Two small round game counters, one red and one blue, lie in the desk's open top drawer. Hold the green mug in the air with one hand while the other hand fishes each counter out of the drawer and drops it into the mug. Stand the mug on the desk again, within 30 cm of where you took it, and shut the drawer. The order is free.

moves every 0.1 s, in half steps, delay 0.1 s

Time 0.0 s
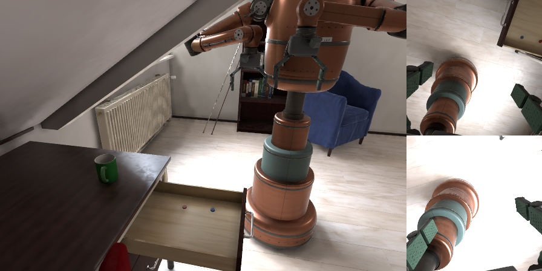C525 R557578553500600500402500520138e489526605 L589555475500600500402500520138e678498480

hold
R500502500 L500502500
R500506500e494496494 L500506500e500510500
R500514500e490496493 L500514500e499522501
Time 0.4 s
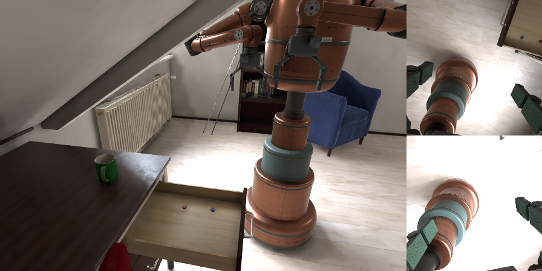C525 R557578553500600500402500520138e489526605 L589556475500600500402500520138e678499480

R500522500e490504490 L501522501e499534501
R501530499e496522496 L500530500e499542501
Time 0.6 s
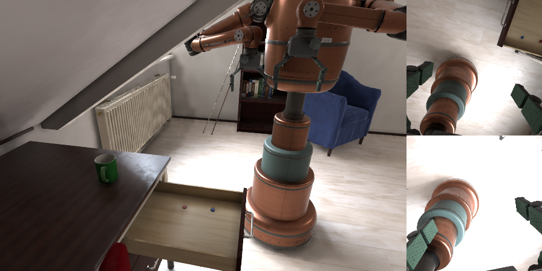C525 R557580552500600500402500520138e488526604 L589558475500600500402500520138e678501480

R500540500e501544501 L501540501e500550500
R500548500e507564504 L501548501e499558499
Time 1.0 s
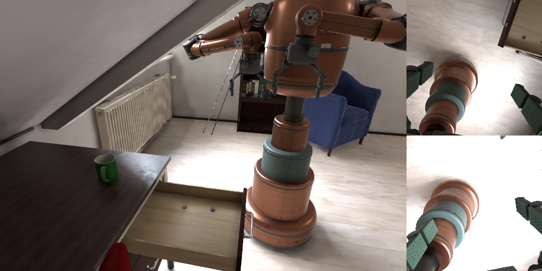C525 R557588552500600501402500520138e489534605 L589566475500600500402500520138e678510480

R501572499501500499500e506570503 L500570500e499576499
R501574501503500500500e503566500 L500572500e499578499
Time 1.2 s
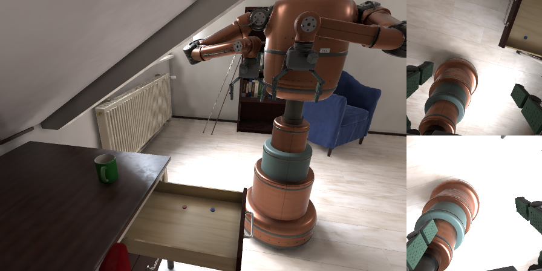C525 R557594552500600501402500520138e489540605 L589572475500600500402500520138e677516480

R501568501e501562499 L500564500e499572499
R501562501e500558497 L500558500e500566497
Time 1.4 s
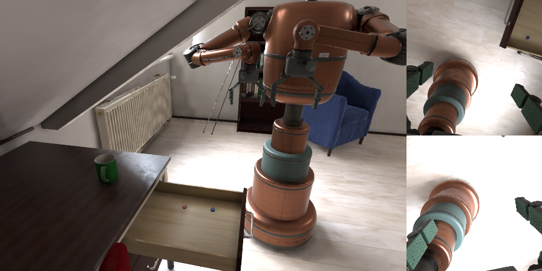C525 R557600552500600502402500520138e490545605 L588577475500600500402500520138e677522480

R500558500501500499500e500556497 L501554499e499562496
R501560501e499558496 L503556500e500564494
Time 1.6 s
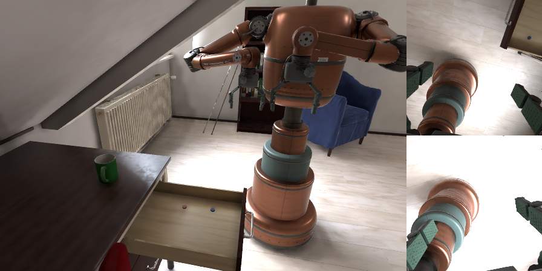C525 R557603552500600502402500520138e489550605 L588580475500600500402500520138e677527480

R500564500503500500500e500562497 L501562499e500568494
R500562500503500500500e500560494 L500560500e499566496
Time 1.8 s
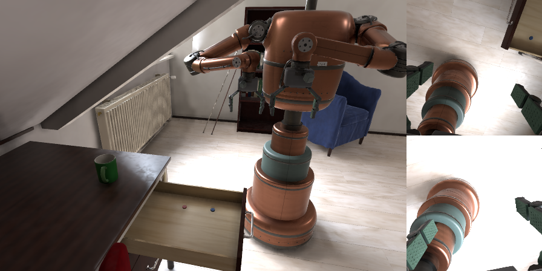C525 R557610553501600503402500520138e489555605 L589586475500600500402500520138e677533479

R500560500e500558494 L500556500e499564496
R501556501503500500500e497556494 L501552501e499562493
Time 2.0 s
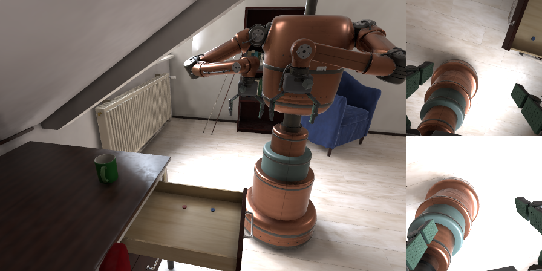C525 R557613552501600503402500520138e489560604 L589590475500600500402500520138e677538479

R501560501e499556496 L501556501e499564493
R501560501503500500500e499558496 L500556500e499564493
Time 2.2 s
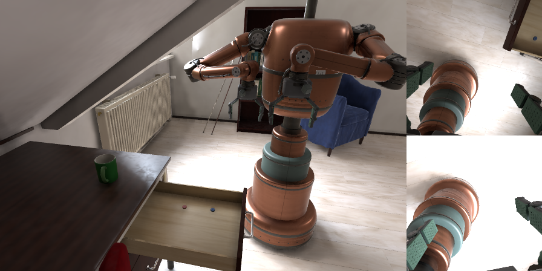C525 R557618553501600504402500520138e489564604 L589594475500600500402500520138e677543478

R500560500503500500500e499558496 L500556500e499564493
R500558500504500499500e499556496 L500554500e497562491
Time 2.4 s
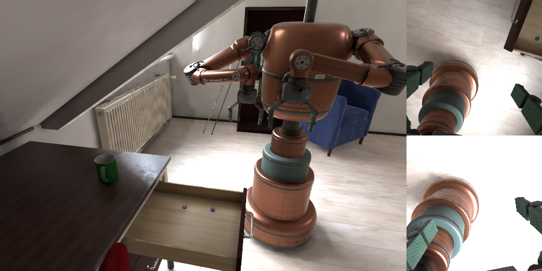C525 R557623553501600505402500520138e489569603 L589599475500600500402500520138e677548478

R500558500e499556496 L500552500e497562491
R501558501504500499500e499556493 L501552499e499562490
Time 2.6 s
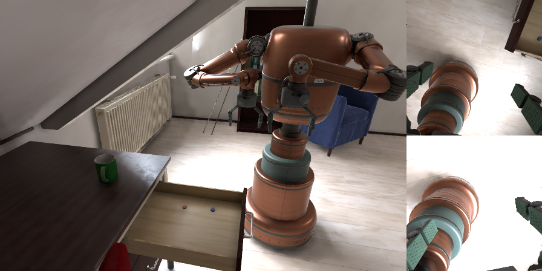C525 R557628553501600506402500520138e489573603 L589603475500600500402500520138e677553477

R501564501e499558493 L501556499e499566490
R501568501504500499500e499560493 L500560500e499568490
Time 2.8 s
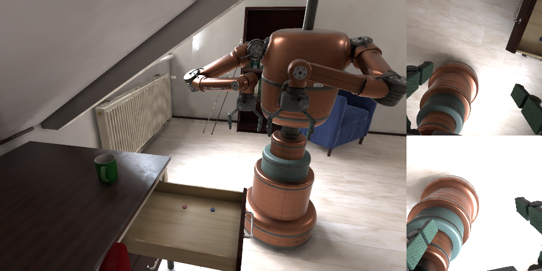C525 R557634553502600507402500520138e489578602 L589609475500600500402500520138e677558476

R501566501504500499500e499560493 L500560500e497570489
R500566503504500499500e499562493 L500560500e497570489
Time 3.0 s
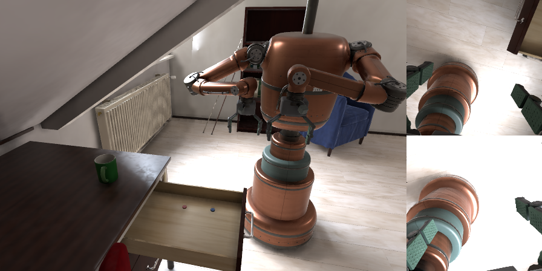C525 R557640553502600508402500520138e489583602 L588614475500600500402500520138e677564476

R500566503506500500500e499562493 L501560501501500499500e497570489
R500564503e499560493 L501558501e497568489
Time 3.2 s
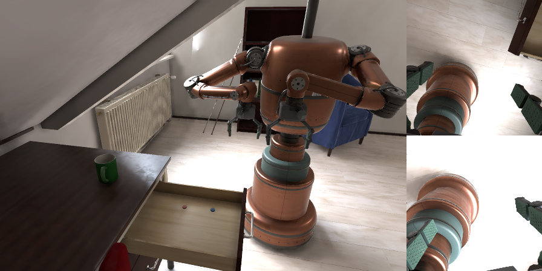C525 R557644553502600509402500520138e489588601 L589618475500600500402500520138e676570475

R501562501506500500500e499558490 L501554501e497566489
R501558501504500499500e497556491 L500552500e499564487
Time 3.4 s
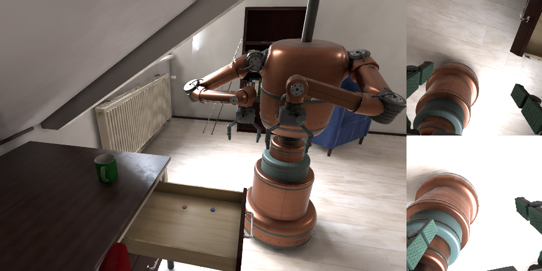C525 R557649553502599511402500520138e489593601 L589622475501600501402500520138e676575474

R501564501504500499500e499558493 L500556500e499568487
R501566501504500499500e499560493 L500558500e497568486
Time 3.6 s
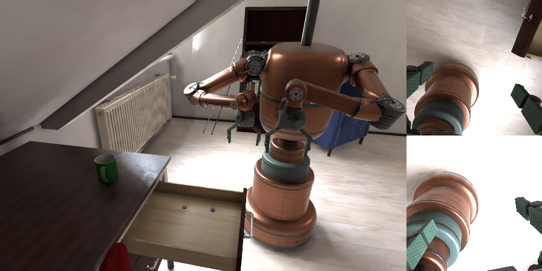C525 R557655553503599512402500520138e489597600 L589628475500600501402500520138e676580473

R500566503506500500500e499560490 L500558500e497570486
R500562503507500499500e499558490 L500554500e497568486
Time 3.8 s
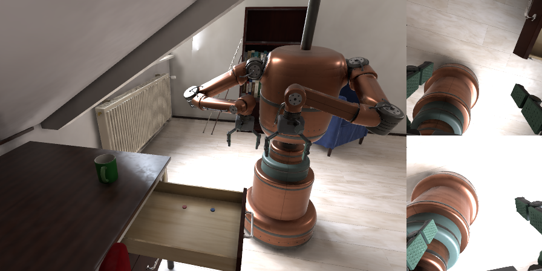C525 R557661553503599514402500520138e489602599 L589632475501600501402500520138e675586472

R500562503e499558490 L500554500e497568486
R501564501507500499500e499558490 L501554501e497570486
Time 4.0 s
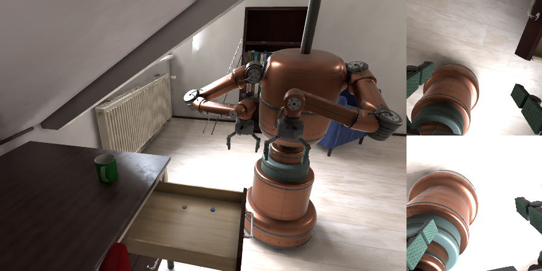C525 R557664554503599515402500520138e488607599 L589636475500600501402500520138e675591470

R503560503e499556490 L501552501e496566484
R501560504507500499500e499556490 L500552500e496566484
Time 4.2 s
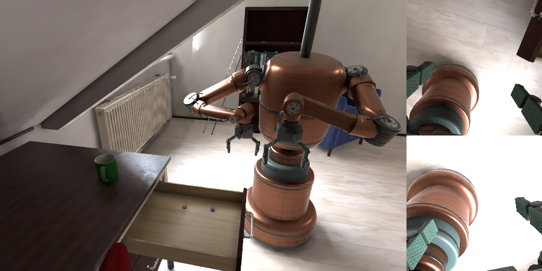C525 R557670554503598517402500520138e488611598 L589640475500600501402500520138e675597469

R501560504e497556491 L500552500e496566484
R501564504507500499500e499558490 L500554500e496568484
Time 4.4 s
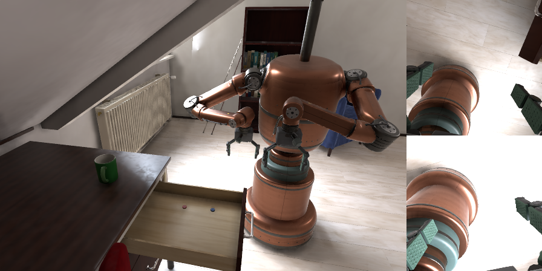C525 R557676554504598519402500520138e488616597 L589645475501600501402500520138e674602468

R500562503507500499500e497556489 L500552500e496568484
R500558503507500499500e497554489 L500548500e495566483
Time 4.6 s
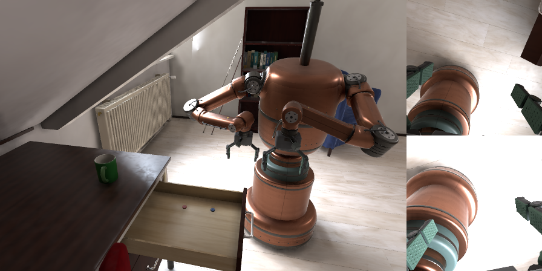C525 R557680554504598521402500520138e488620596 L589649475500600501402500520138e674608467

R500548503e496552487 L501540501e493562482
R500540503504500499500e494544489 L501532501e492554483
